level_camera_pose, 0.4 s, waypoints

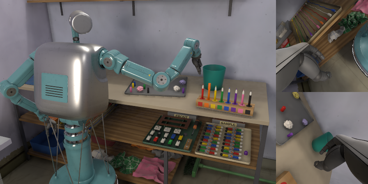R 364 504 1535, 31 95 -7, 27 -2 96, 16, tips 15 25 124, 15 68 126, 7 44 74. L -676 978 1634, -10 97 -24, -39 -26 -89, 46, tips 15 -16 124, 21 -77 125, 4 -77 125. Base. Camera 1456, -1 38 93, 100 4 0
R591626634531595493527498596016t500500500i500500500m500500500 L331744659490597476461474411046t500500500i500500500m500500500 B500500500

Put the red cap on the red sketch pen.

R573630660538592510478499598016t500501500
